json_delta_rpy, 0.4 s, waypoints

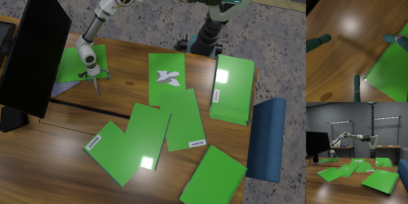R 555 -697 23, 24 6 -97, -93 -28 -24, 125, tips 0 -69 200, 60 35 200, -60 35 200. Base. Camera 968 -290 1418, -25 -3 -97, -16 99 1

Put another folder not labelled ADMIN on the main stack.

{"arm": {"position": {"x": -13.1, "y": -2.7, "z": -0.5}, "rotation": {"roll": 0.0, "pitch": 0.6, "yaw": 0.5}, "thumb": {"thumb_x": 0.0, "thumb_y": -0.2, "thumb_z": 0.0}, "index": {"index_x": 0.2, "index_y": 0.2, "index_z": 0.0}, "middle": {"middle_x": -0.5, "middle_y": -0.5, "middle_z": -0.1}}}
